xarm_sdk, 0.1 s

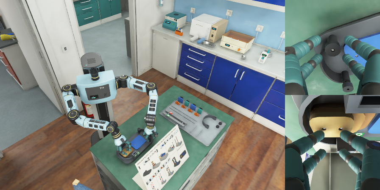R 625 122 80, 50 31 -81, -52 85 0, 24, tips 19 -20 131, 19 20 131, -19 20 131, -19 -20 131. L 555 328 80, 0 0 -100, 21 -98 0, 36, tips 18 26 131, 19 -26 131, -19 -26 131, -19 26 131. Base. Camera 1374 34 1314, -71 20 -67, 28 96 -1
right.set_servo_cartesian([624.8, 121.5, 79.6, 180.0, 36.2, -148.6])
right.set_gripper_position(182)
right.move_thumb(18.6, -20.3, 131.1)
right.move_index(18.6, 19.8, 131.2)
right.move_middle(-18.6, 19.8, 131.2)
right.move_ring(-18.6, -19.8, 131.2)
left.set_servo_cartesian([555.1, 327.5, 79.9, 179.8, -0.1, 12.1])
left.set_gripper_position(275)
left.move_thumb(18.5, 25.9, 131.1)
left.move_index(18.6, -26.4, 131.0)
left.move_middle(-18.6, -26.4, 131.0)
left.move_ring(-18.6, 26.3, 131.0)
base.move(0.0, 0.0, 0.0)

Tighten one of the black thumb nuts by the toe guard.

right.set_servo_cartesian([625.7, 121.4, 73.8, 180.1, 36.1, -148.6])
right.set_gripper_position(217)
right.move_thumb(19.4, -21.6, 131.6)
right.move_index(18.6, 22.8, 132.6)
right.move_middle(-18.6, 20.1, 131.3)
right.move_ring(-18.6, -20.1, 131.3)
left.set_servo_cartesian([545.9, 326.1, 79.0, 180.0, 3.8, 9.0])
left.set_gripper_position(271)
left.move_thumb(18.4, 25.9, 131.1)
left.move_index(18.6, -26.3, 131.1)
left.move_middle(-18.6, -26.3, 131.1)
base.move(-0.1, 0.0, 0.0)
